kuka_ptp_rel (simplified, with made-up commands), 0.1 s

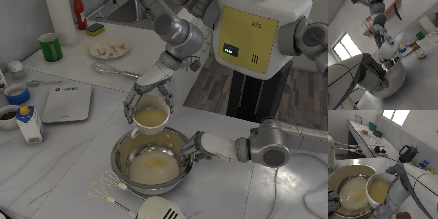R joints 118 39 -99 95 -98 79 -63, 620 -6 167, 9 13 -99, 84 -54 1, 103, tips 10 -3 134, 27 117 131, 8 116 134, -10 113 132. L joints 40 65 -46 124 66 -19 8, 618 124 77, 32 -52 -79, -41 67 -61, 0, tips 17 -40 134, 25 -58 135, 6 -55 135, -11 -57 131. Torso joints 652. Camera 1053 433 711, -56 -51 -65, -66 75 -1

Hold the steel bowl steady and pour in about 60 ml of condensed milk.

R: GRIP(88.6)
